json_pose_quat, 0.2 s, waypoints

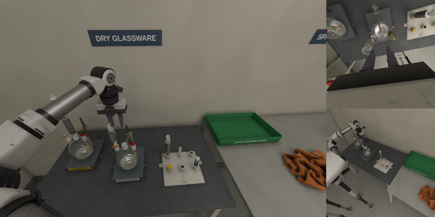R 698 180 367, 1 0 -100, 2 -100 0, 32. Base. Camera 258 -6 742, 82 -5 -56, -6 -100 0
{"arm": {"position": [0.698, 0.180, 0.367], "rotation": [0.001, -1.000, -0.008, -0.006], "gripper": 0.032}, "base": [0.000, 0.000, 0.000]}

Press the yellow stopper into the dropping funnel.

{"arm": {"position": [0.681, 0.090, 0.325], "rotation": [-0.002, -1.000, -0.008, -0.001], "gripper": 0.044}, "base": [0.000, 0.000, 0.001]}
